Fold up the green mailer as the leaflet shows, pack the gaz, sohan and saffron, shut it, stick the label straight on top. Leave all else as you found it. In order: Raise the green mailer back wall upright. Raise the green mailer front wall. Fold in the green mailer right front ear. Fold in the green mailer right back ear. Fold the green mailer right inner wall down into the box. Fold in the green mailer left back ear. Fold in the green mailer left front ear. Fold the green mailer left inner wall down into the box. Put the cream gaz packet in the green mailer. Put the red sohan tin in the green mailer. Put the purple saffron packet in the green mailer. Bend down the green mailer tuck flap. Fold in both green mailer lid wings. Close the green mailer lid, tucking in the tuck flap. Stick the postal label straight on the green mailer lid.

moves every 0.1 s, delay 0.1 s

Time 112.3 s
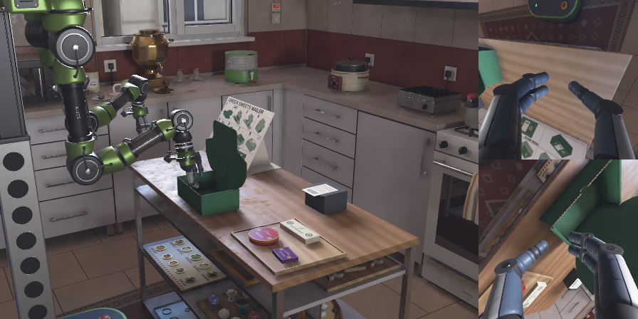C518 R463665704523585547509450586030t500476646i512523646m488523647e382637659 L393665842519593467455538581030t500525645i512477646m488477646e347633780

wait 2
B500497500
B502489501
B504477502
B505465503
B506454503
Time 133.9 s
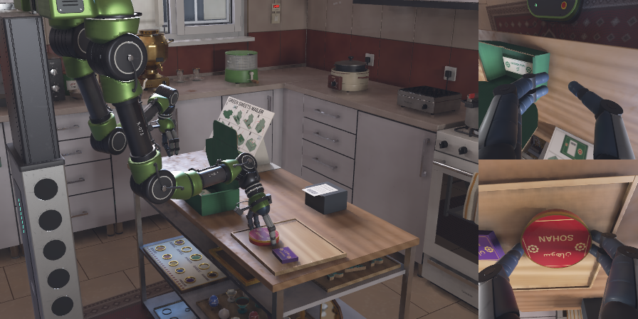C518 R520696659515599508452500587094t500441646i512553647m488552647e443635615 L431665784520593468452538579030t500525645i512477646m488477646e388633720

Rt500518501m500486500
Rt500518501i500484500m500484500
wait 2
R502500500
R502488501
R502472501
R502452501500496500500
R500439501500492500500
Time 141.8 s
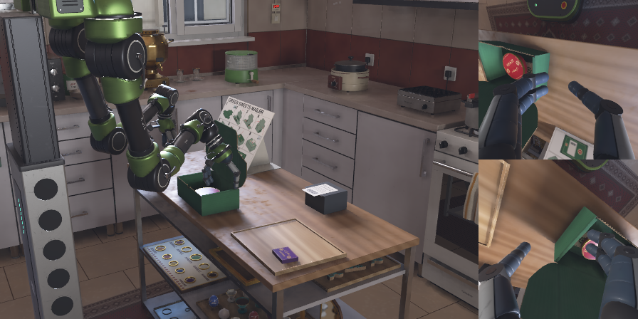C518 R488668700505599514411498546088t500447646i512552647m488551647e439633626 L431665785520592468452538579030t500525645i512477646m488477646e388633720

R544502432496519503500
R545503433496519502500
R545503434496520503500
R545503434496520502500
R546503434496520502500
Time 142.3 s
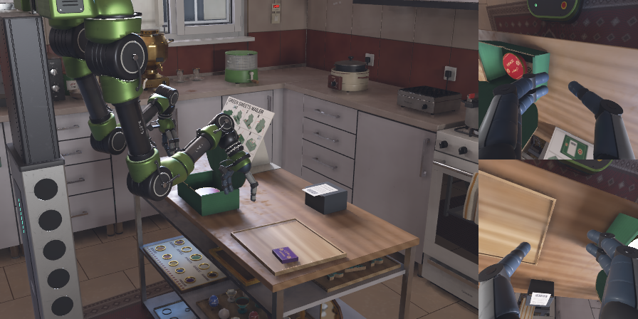C518 R505668674504600509426497567088t500447646i512552647m488552647e441635618 L431665784520593468452538579030t500525645i512477646m488477646e387633720

R546504434497520502500
R545509435497520502500
R544515437497520503500
R543525438496519503500
R542532440496519502500
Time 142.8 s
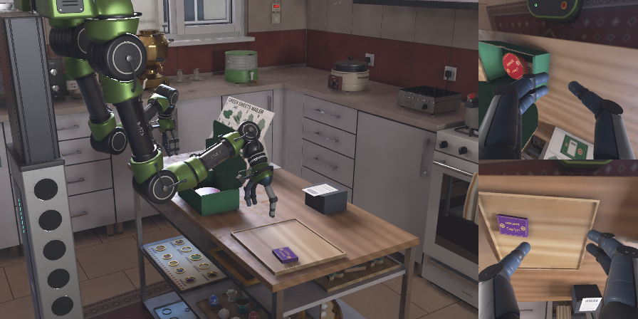C518 R522671649502600504446498584088t500447646i512552647m488552647e446634615 L431665784520593468452538579030t500525645i512477646m488477646e388633720

R541538441496519502500
R539537445497519502500
R529529459497514501500
hold
hold
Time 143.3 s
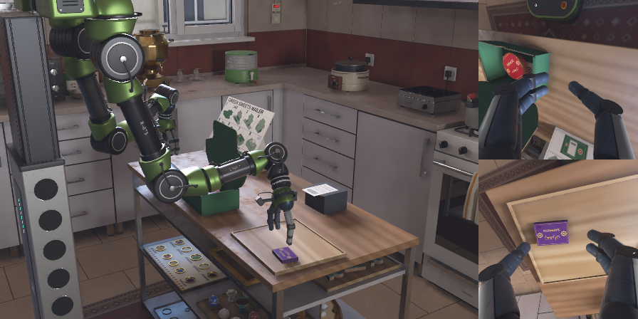C518 R534682630500600501465499594088t500447646i512552647m488552647e452633613 L431665784520593468452538579030t500525645i512477646m488477646e387633720

R503504498
hold
R502502500500500500500
R502505501
R504519501500499500500t500504500i500497500m500497500
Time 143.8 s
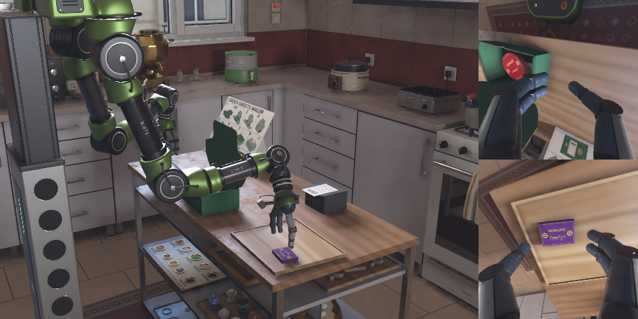C518 R535683629500600500466500594088t500447646i512552647m488552647e453633613 L431665784520593468452538579030t500525645i512477646m488477646e387633720

R505534502500498500500t500502500i500498500m500498500
R504542501t500504500i500497500m500497500
R503540501500498500500t500499500i500499500m500499500
R502529501t500499500m500501500
Rt500499500m500501500
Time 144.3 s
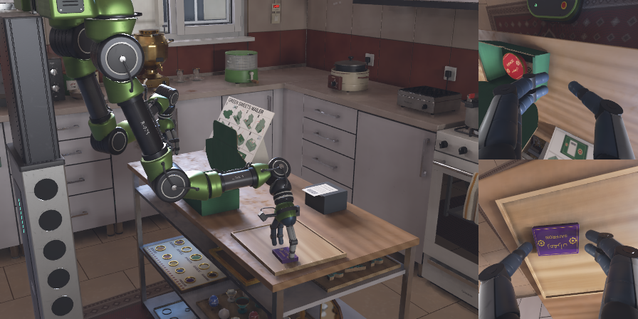C518 R535695629500600499464500593083t500449646i512550647m488549647e454633613 L431665784520593468452538579030t500525645i512477646m488477646e387633720

hold
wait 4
R502503500
R503503499
hold
hold
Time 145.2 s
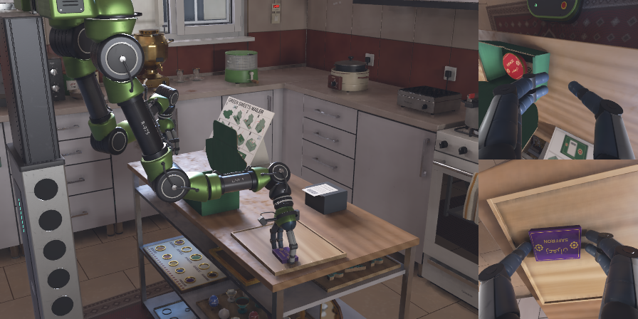C518 R535697629500600500464500593084t500449646i512550647m488550647e454632613 L431665784520593468452538579030t500525645i512477646m488477646e387633720

hold
hold
Rt500505500i500495500m500495500
hold
Rt500505500i500495500m500495500
Rt500505500i500495500m500495500
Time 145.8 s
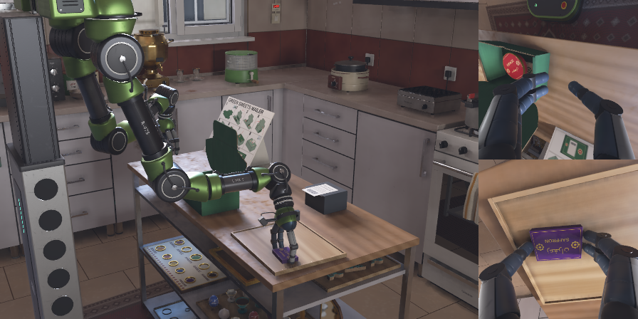C518 R536697629500600500464500593076t500453646i512546647m488547647e454632613 L431665784520593468452538579030t500525645i512477646m488477646e387633720

Rt500505500i500495500m500495500
Rt500499500i500499500m500495500
Rt500503500i500498500m500498500
Rt500510499i500493500m500494500
Rt500518498i500488499m500489499
Rt500518498i500486499m500487499
Rt500518498i500484499m500485499
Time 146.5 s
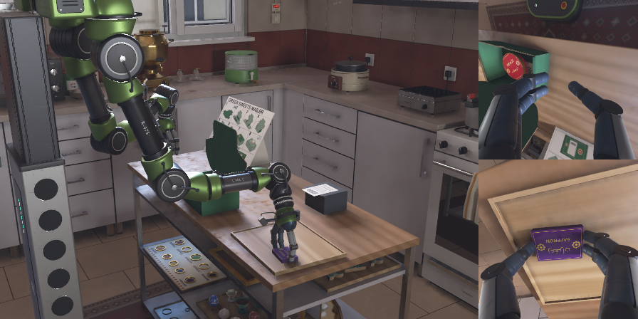C518 R536697629500600500464500593069t500457645i512543647m488543647e454632613 L431665784520593468452538579030t500525645i512477646m488477646e387633720

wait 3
R502495501
R502482501
R502464501500498500500
R502447501500494500500
R501438501500488500500
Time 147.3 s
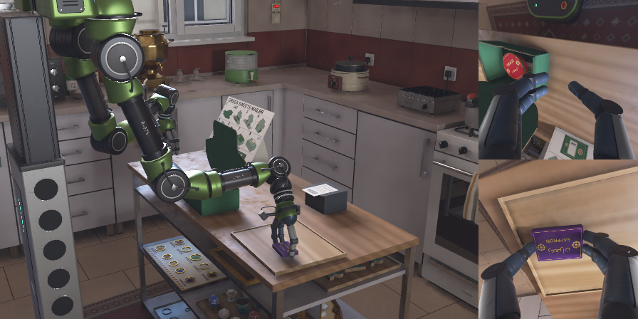C518 R536688629500600500462500593069t500457645i512543647m488543647e453633613 L431665784520593468452538579030t500525645i512477646m488477646e387633720

R499436502500482501500
R491448509500477501500
R478467521500475501500
R466484532500474501500
R458495539500474500500
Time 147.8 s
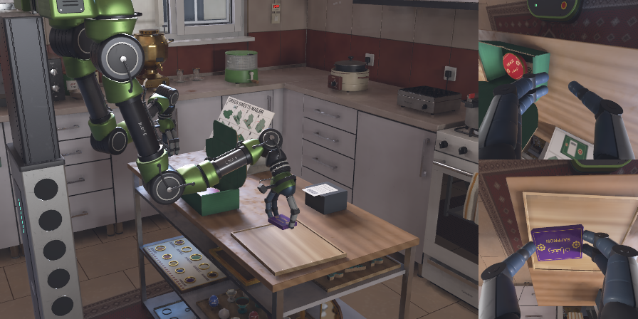C518 R530669634500600500438500579069t500457645i512543647m488543647e448634612 L431665784520593468452538579030t500525645i512477646m488477646e387633720

R455499543500474500500
R453501544500474500500
R453502544500474501500
R453502543500474501500
R454502544500474501500
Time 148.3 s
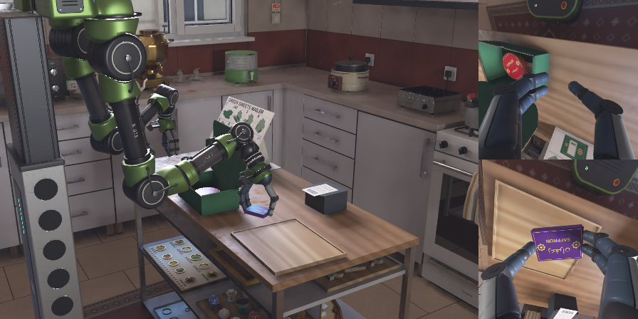C518 R512668651500600499415501552069t500457645i512543647m488543647e436636609 L431665784520593468452538579030t500525645i512477646m488477646e388633720

R453502544501474501500
R454502545501474501500
R456502547501474501500
R458502548501474501500
R460502550501474501500
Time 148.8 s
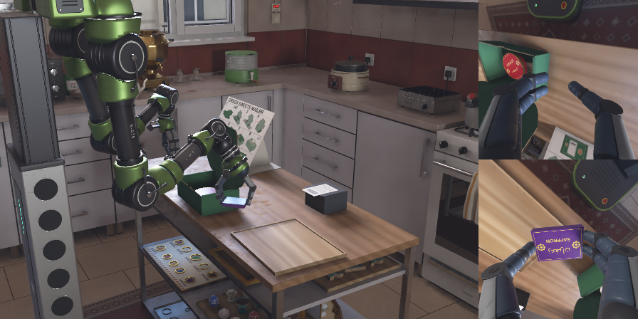C518 R494668668500600499402501520069t500457645i512543647m488543647e431637607 L431665784520593468452538579030t500525645i512477646m488477646e388633720

R460501551501474501500
R461501552500474500500
R463501553500474500500
R466502554500474501500
R472503557501474501500
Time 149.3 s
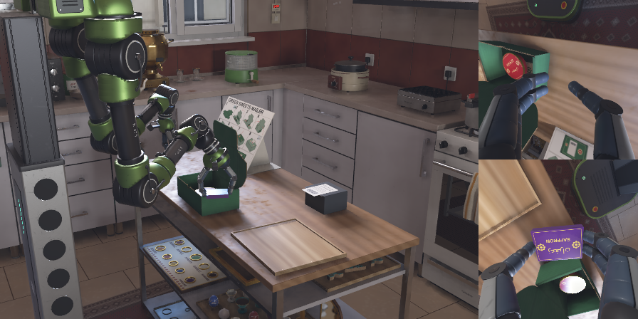C518 R480668686501600499401501489069t500457645i512543647m488543647e432637610 L431665784520593468452538579030t500525645i512477646m488477646e388633720

R479505561501474501500
R486507567501476501500
R490508572501480501500
R491508575501486501500
R491508577501492500500
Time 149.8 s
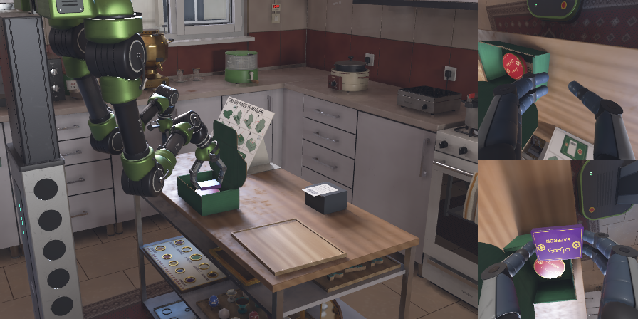C518 R472670713500600499410500457069t500457645i512543647m488543647e435633627 L431665784520593468452538579030t500525645i512477646m488477646e388633720

R491510577501496500500
R492513576
R495524564
R498539546
R502549527
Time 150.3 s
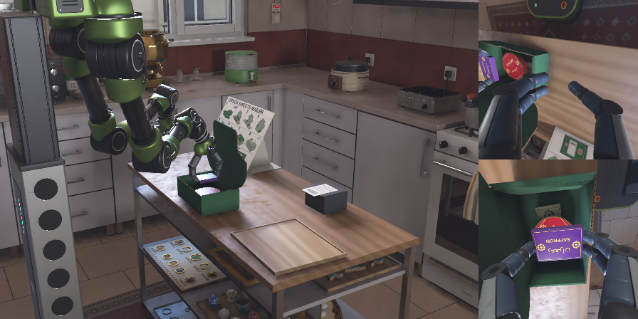C518 R469676740500600499412499453069t500457645i512543647m488543647e438623650 L431665785520593468452538579030t500525645i512477646m488477646e388633720

R503548513
R503537505
R502523502
hold
hold
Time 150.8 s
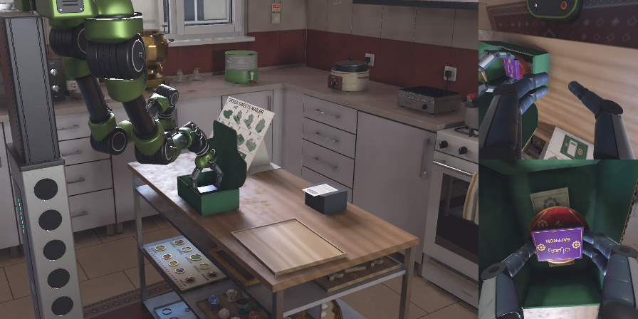C518 R469688743500600500412500453069t500457645i512543647m488543647e439621654 L431665784520593468452538579030t500525645i512477646m488477646e387633720

hold
R502505500
hold
Rt500509499i500492499m500493499
Rt500499500i500499500m500499500
Rt500498500i500501500m500501500
Rt500498500i500503500m500503500
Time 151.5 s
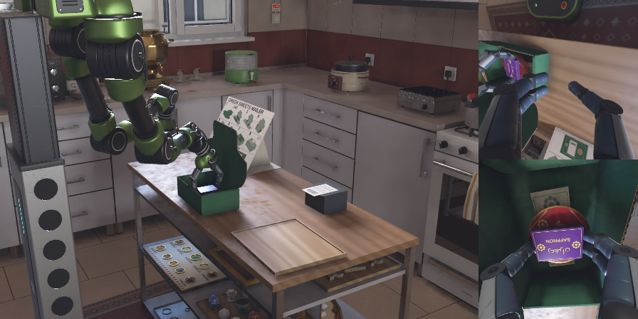C518 R469688743500600500412500453072t500455645i512544647m488544646e439621654 L431665784520593468452538579030t500525645i512477646m488477646e388633720

Rt500498500i500504500m500504500
Rt500496500i500506500m500506500
Rt500495500
Ri500505500m500505500
Rt500497500i500504500m500504500
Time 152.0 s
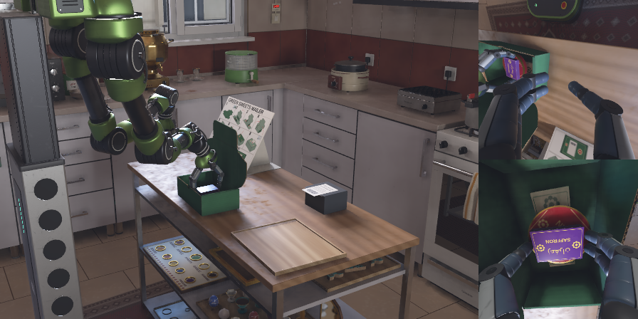C518 R469689743500600500411500453081t500450645i512549646m488549646e439621654 L431665784520593468452538579030t500525645i512477646m488477646e388633720

Rm500500501
Rt500500501m500498500
Rt500501500i500501500
R501498500t500503500i500499500m500499500
R501489500t500506500i500496500m500497500
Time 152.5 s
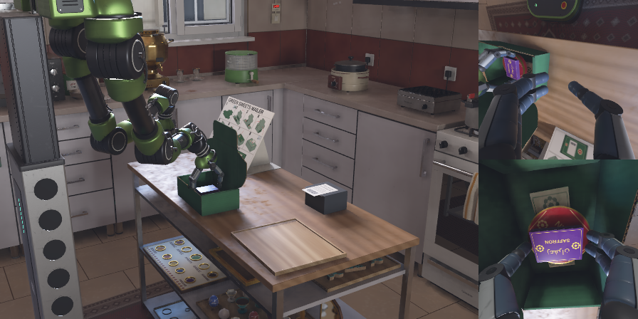C518 R469689743500600500411500454084t500449645i512551646m488550647e439621654 L431665784520593468452538579030t500525645i512477646m488477646e387633720

R500474500t500510500i500492500m500494500
R499458500t500499500i500499500m500499500
R499456500m500501500
R500469500
hold
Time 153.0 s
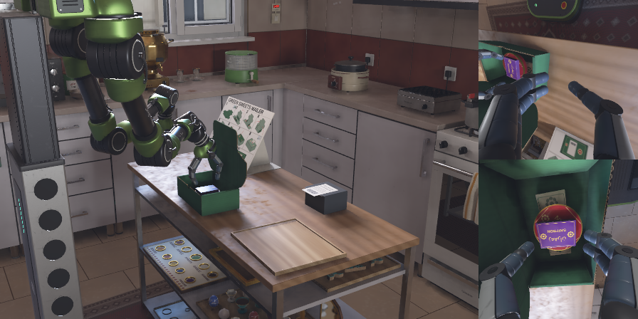C518 R468677743500600500411500454079t500452645i512548646m488547647e438622652 L431665784520593468452538579030t500525645i512477646m488477646e387633720

R501496500
hold
hold
hold
hold
R502490501502506503500 L508497487497495497500
